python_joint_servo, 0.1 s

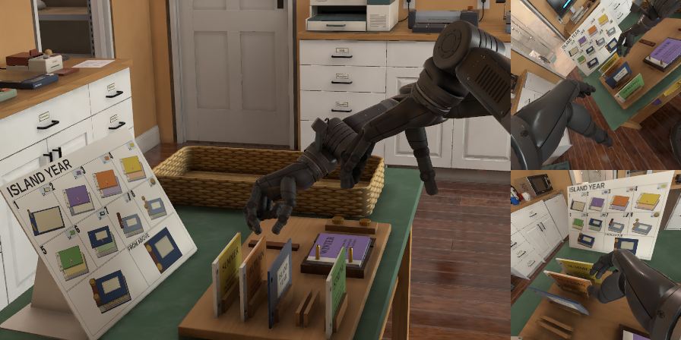R joints 77 36 -85 95 45 -38 99, 588 -21 135, 10 70 -71, 99 -13 0, 20, tips 15 29 124, 24 64 125, 6 65 125, -10 40 66, -22 39 60. L joints 111 70 -77 133 -92 82 -132, 370 218 302, 0 0 -100, -95 31 0, 96, tips 15 12 123, 21 -106 124, 4 -106 125, -13 -107 122, -28 -104 102. Torso joints 278. Base. Camera 390 1337 667, 15 -94 -29, -99 -15 -3
right.servo_j([1.344, 0.636, -1.477, 1.666, 0.781, -0.668, 1.719])
right.gripper.move(0.020)
right.move_thumb(0.015, 0.029, 0.124)
right.move_index(0.024, 0.064, 0.125)
right.move_middle(0.006, 0.065, 0.125)
right.move_ring(-0.010, 0.040, 0.066)
right.move_little(-0.022, 0.039, 0.060)
left.servo_j([1.936, 1.215, -1.346, 2.323, -1.610, 1.429, -2.304])
left.gripper.move(0.096)
left.move_thumb(0.015, 0.012, 0.123)
left.move_index(0.021, -0.106, 0.124)
left.move_middle(0.004, -0.106, 0.125)
left.move_ring(-0.013, -0.107, 0.122)
left.move_little(-0.028, -0.104, 0.102)
torso.move(0.278)
base.move(0.000, 0.000, 0.000)

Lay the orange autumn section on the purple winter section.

right.servo_j([1.329, 0.597, -1.492, 1.636, 0.738, -0.656, 1.756])
right.gripper.move(0.017)
right.move_thumb(0.015, 0.032, 0.124)
right.move_index(0.024, 0.063, 0.125)
right.move_middle(0.006, 0.063, 0.125)
right.move_ring(-0.010, 0.040, 0.065)
right.move_little(-0.021, 0.039, 0.060)
